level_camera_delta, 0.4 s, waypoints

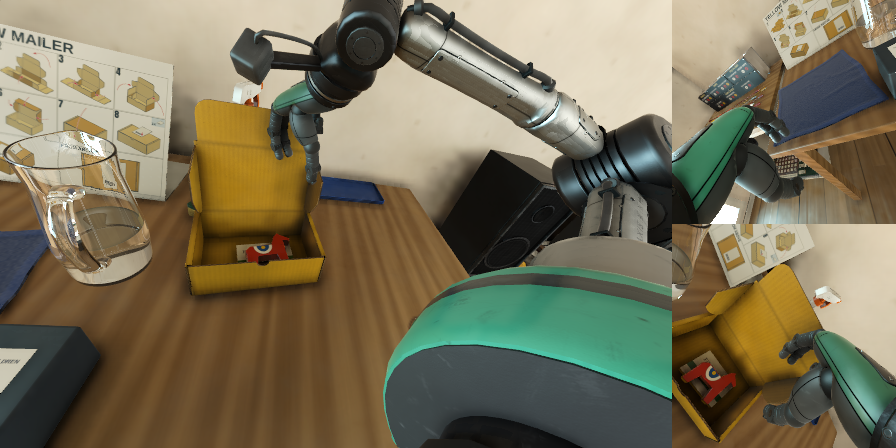R -23 174 370, 15 98 16, -64 -3 77, 66, tips 15 6 124, 24 87 125, 6 87 125, -10 41 64, -22 39 57. L -472 266 -135, -11 97 23, 44 26 -86, 57, tips 15 -11 124, 24 -83 125, 6 -83 125, -10 -41 66, -21 -39 60. Base. Head -49 26. Camera 1154, 14 60 79, 97 -23 0

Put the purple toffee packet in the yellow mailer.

R562446546507461493501t500499500i500500500m500500500r500500502l500500502 L500500500500500500499t500500500i500500500m500501500l500500500 B500500500 E500500
